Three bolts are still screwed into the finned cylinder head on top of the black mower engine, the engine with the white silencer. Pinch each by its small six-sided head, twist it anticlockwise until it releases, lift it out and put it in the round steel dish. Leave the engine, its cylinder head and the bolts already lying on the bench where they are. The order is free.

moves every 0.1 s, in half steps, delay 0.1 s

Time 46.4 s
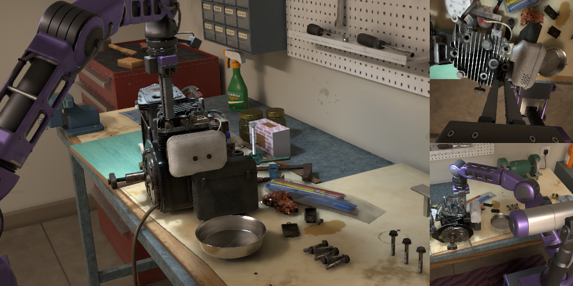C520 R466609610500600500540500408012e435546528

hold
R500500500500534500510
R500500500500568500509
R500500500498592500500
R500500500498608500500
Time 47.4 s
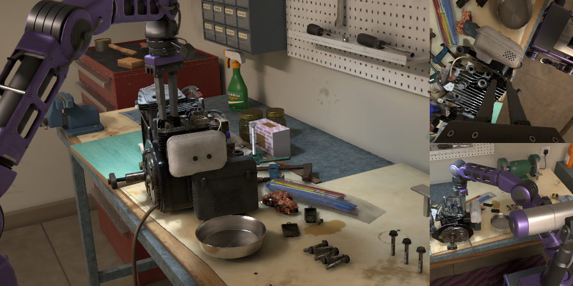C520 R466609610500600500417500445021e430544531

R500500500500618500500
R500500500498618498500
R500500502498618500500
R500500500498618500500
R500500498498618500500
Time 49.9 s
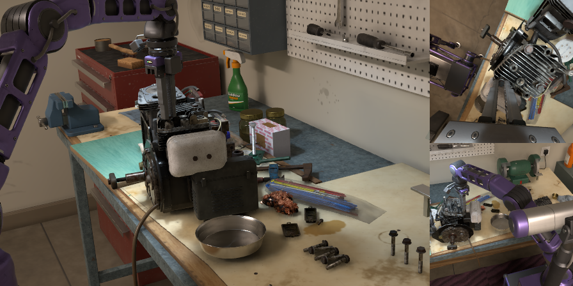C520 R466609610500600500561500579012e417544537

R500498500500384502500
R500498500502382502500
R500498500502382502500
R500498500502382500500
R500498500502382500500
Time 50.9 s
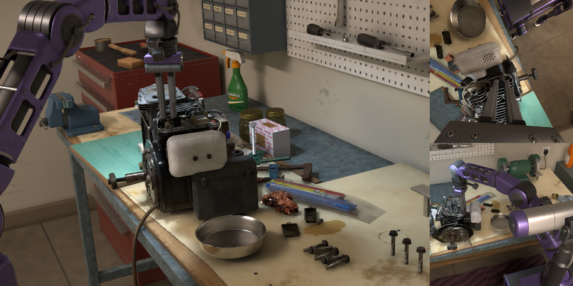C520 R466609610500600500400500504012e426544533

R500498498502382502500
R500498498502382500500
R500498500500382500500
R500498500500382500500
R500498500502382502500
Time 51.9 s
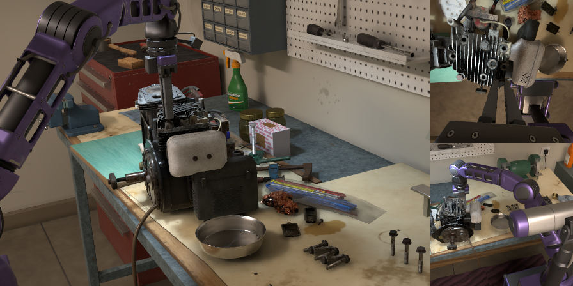C520 R466609610500600500537500407012e435546529

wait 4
R500496500
hold
hold
R500496500500532500510
R502496500500566500509
R500498500498592500500
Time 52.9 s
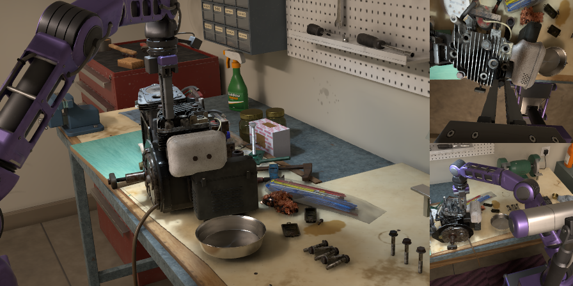C520 R466609610500600500532500405020e435546528

R500502500498608500500
R498502500498616500500
R500502498498618500500
R500502500498618498500
R500500500498618498500
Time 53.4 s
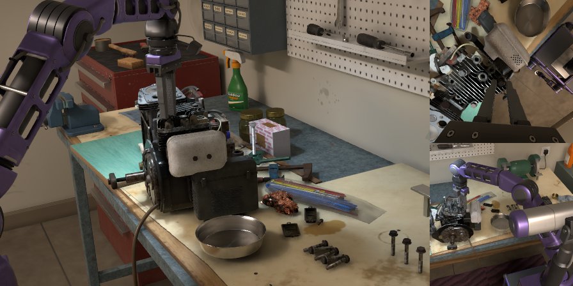C520 R466608610500600500439500421021e431545530

R500498500498618500500
R502500500500618500500
R500500500500618498500
R500500500498618498500
R500500500498618500500
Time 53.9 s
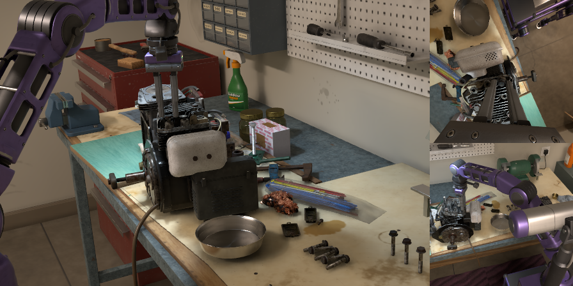C520 R466608610500600500402500519021e426544532

R500502500498618500500
R500500500500618500500
R500500502500618500500
R500500500498618500500
R500500500498618500500
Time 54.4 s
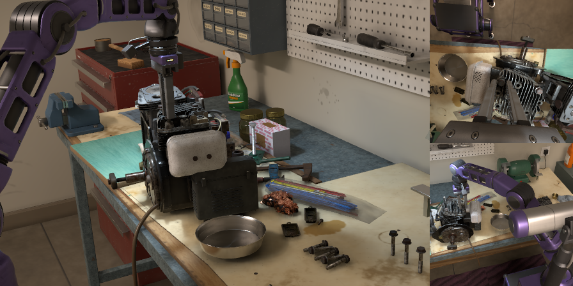C520 R466608610500600500472500596021e422544535

R500500500498618498500
R500500500498618498500
R500500500500618498500
R500500500500618498500
R500500500500618500500
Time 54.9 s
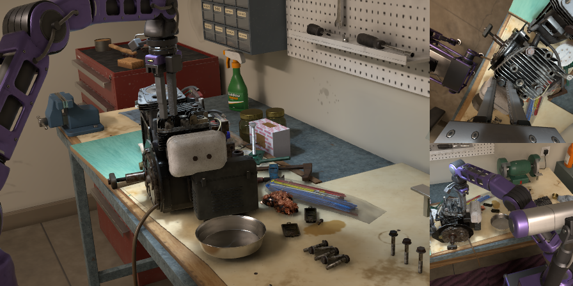C520 R466608610500600500573500569021e418545538

R500500500500612500500
R500500500500582500500
R500500500498546500479
R500502500498508500500
R500500500500476500500
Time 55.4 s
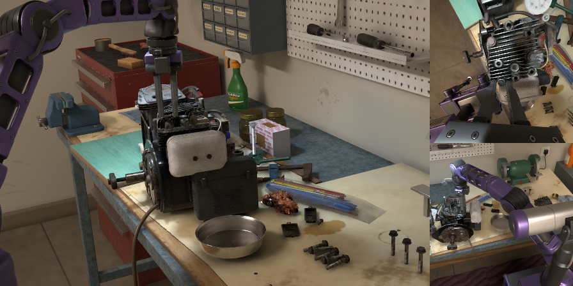C520 R466608610500600500600500493021e415546540

R502500498502434500500
R502500500502400500500
R502500500500386500500e509496493
R502500500500382500500
R500500500502382500500
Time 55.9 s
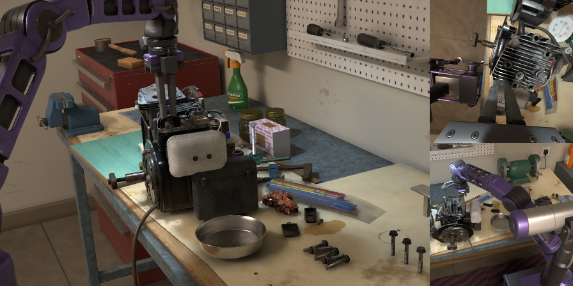C520 R466608610500600500584500555012e417545538

R502500500502382502500
R502500500500382502500
R502500500500382502500
R502500500502382500500
R500500500502382500500
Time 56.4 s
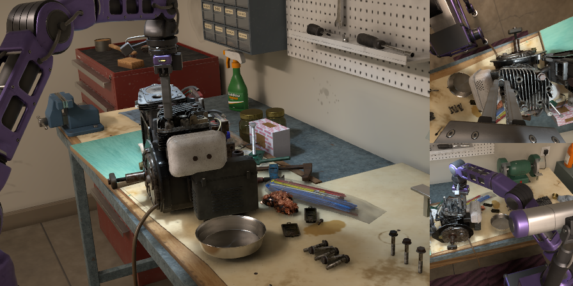C520 R466608610500600500489500599012e421544536

R500500500502382500500
R500500500502382502500
R500500500502382502500
R500500500502382502500
R500500500502382502500
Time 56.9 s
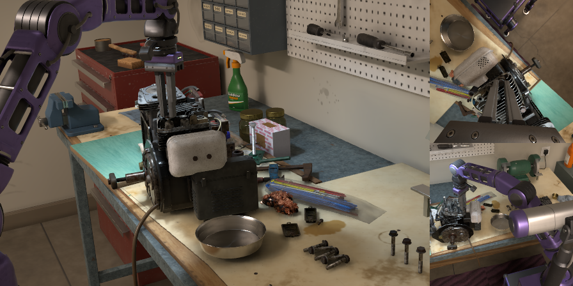C520 R466608610500600500407500536012e425544533

R500500500502382502500
R500500500502382500500
R500500500502382500500
R500500500502382500500
R500500500502382500500
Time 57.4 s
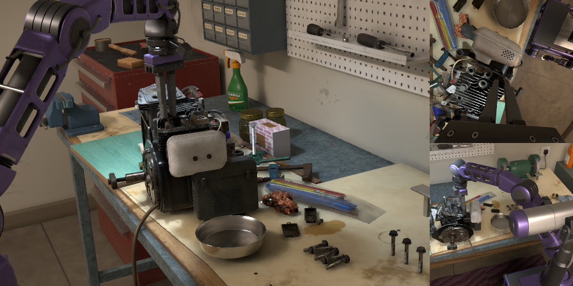C520 R466608610500600500419500442012e430544530

R500500500500382500500
R500500500500384502500
R500500500502400502500
R498500500502420502500
R498500500502454500500
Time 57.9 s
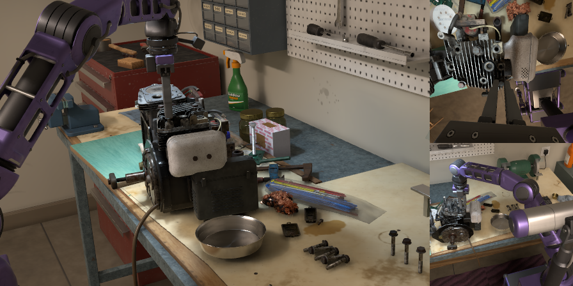C520 R466608610500600500521500402012e435546529

R500500500500484500500
hold
hold
hold
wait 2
R498502500
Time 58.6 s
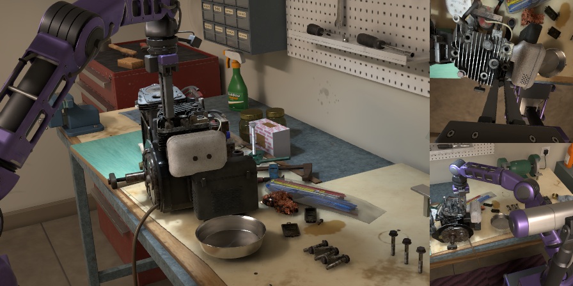C520 R466608610500600500540500408012e436546528

hold
hold
R500502500500532500510
R500502500500566500509
R500502500498592500500
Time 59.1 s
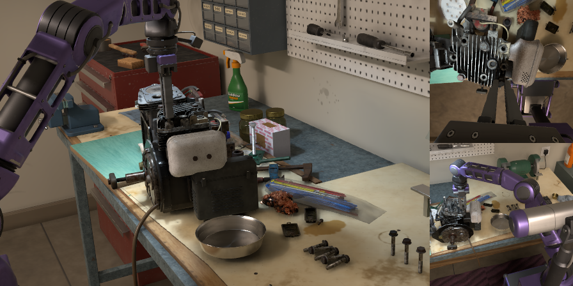C520 R466609610500600500525500403020e435546528

R500500498498608500500
R500498500498616500500
R500498500498618500500
R500500500498618498500
R500500498498618498500
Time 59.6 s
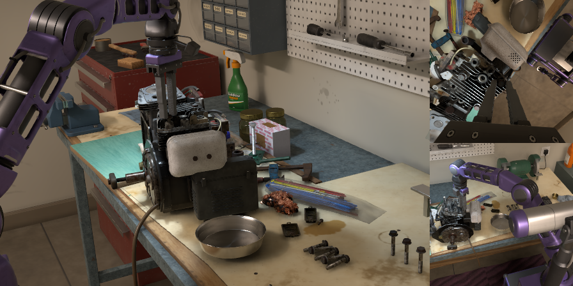C520 R466608610500600500431500428021e431545530

R500500500500618498500
R502500502500618500500
R500500500498618500500
R500502500498618500500e477500514
R500500500498618498500
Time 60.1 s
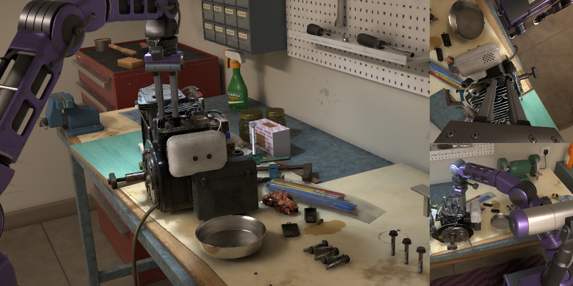C520 R466609610500600500404500529021e427544532

R500498500498618498500
R500500500500618500500
R500500500500618500500
R502500500498618500500
R500500500498618500500
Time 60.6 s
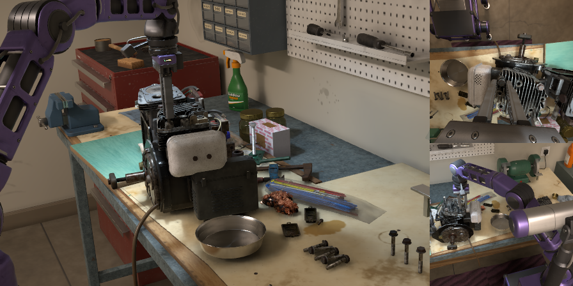C520 R466608610500600500482500598021e421544535

R500500500500618498500
R500500500500618498500
R500500500498618500500
R500500500498618500500
R500500500500618498500
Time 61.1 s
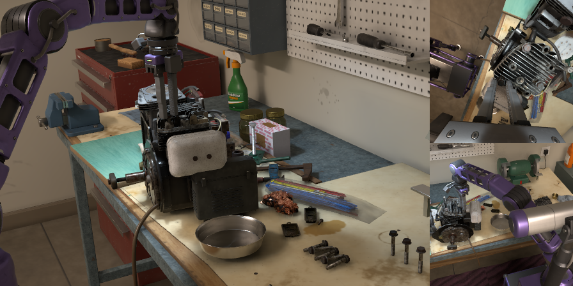C520 R466608610500600500580500560021e417545538

R500502500500612498500
R500500500498582500500
R500500500498546500479
R500500500500508500500
R500500500502476500500
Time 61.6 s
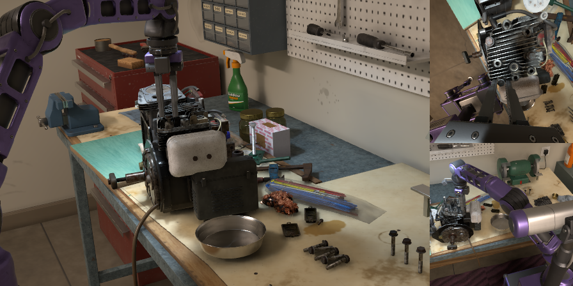C520 R466608610500600500600500492013e414546540

R502500500502434500500
R502500500500400500500
R502500500500386500500
R500500500502382502500
R500500500502382502500
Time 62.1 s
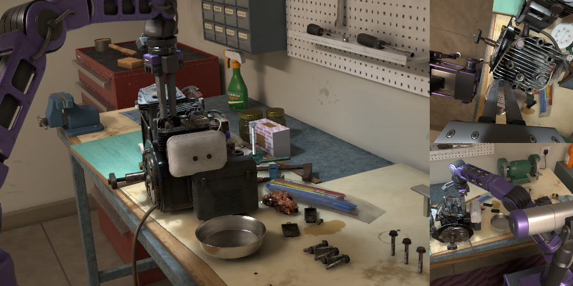C520 R466608610500600500577500563012e417545538

R500500500500382502500
R500500500500382500500
R500500500502382502500
R500500500502382502500
R500500500502382502500
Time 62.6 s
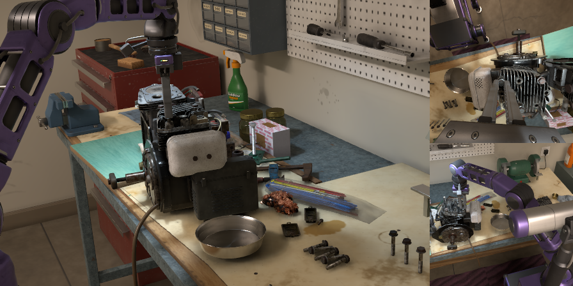C520 R466608610500600500479500598012e421544535

R500500500502382500500
R500500500502382500500
R500500500500382500500
R500500500500382502500
R500500498502382502500
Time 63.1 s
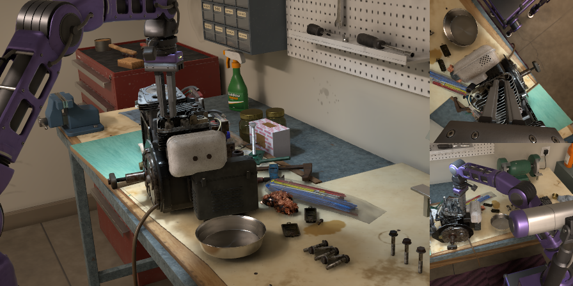C520 R466608610500600500403501525012e426544533

R500500498502382502500e511500493
R500500500502382500500
R500500500500382500500
R500500500502382500500
R500500500502382502500
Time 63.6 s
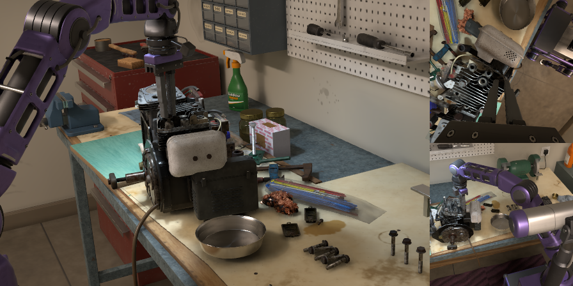C520 R466608610500600500433500425012e429544531

R500500500502382502500
R500500500502386500500
R500500500502400500500
R502500500502420500500
R502500500502452500500
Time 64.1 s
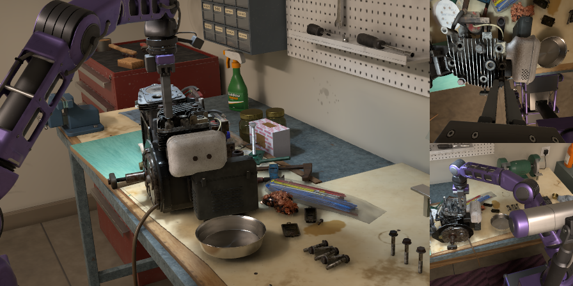C520 R466608610500600500527500404012e434545529

hold
R500500500500498500500
hold
R500500500500506500510
R500500500500532500509
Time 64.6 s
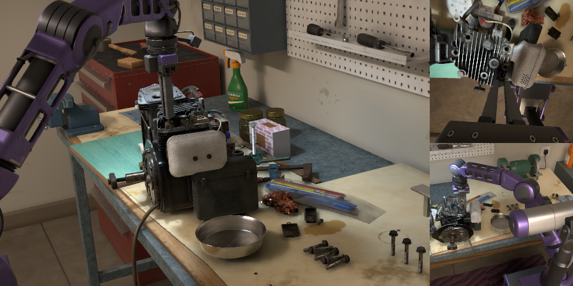C520 R466608610500600500540500408012e435546528

R500500500500564500500
R500500500498592500500
R500500500498608500500
R500500500498616500500
R500500500498618500500
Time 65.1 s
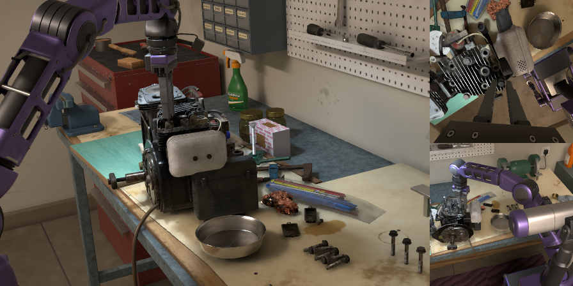C520 R466608610500600500468500405021e432545529

R500500500498618500500
R500500500498618498500
R500500500498618498500
R500500500500618500500
R500500500500618500500
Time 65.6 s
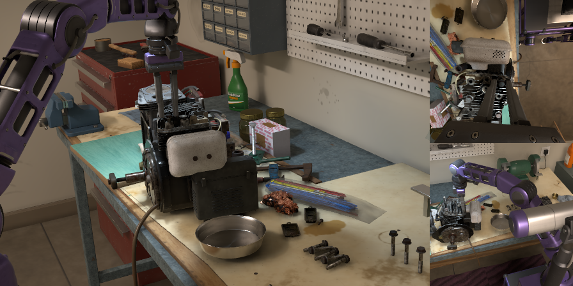C520 R466608610500600500401500486021e428544532

R500500500498618500500
R500500502498618500500
R500500500498618498500
R500500498498618498500
R500500500498618500500
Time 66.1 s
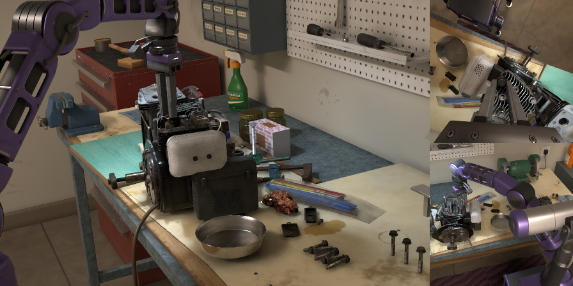C520 R466608610500600500442500582021e423544534

R500500500500618500500
R500500500500618498500
R500500500498618498500
R500500500498618500500
R500500500500618500500
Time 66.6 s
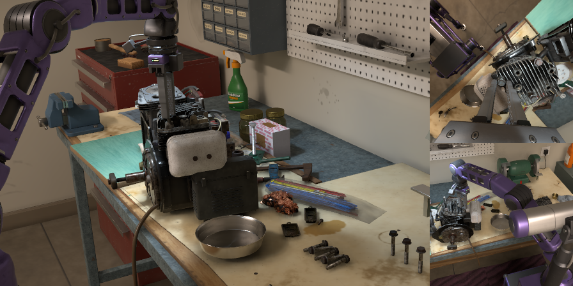C520 R466608610500600500546500589021e419544536

R500500500500618498500
R500500502498618498500
R500500500498612500500
R500500498500582500500
R500502500500546500479
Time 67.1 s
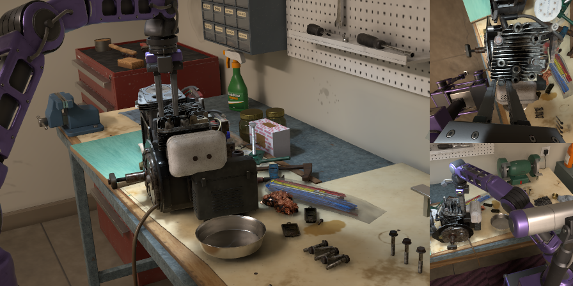C520 R466608610500600500600500504021e415545539

R500500500500508500500
R500500500500476500500
R502500500500434500500
R502500500500400500500
R502500500502386500500
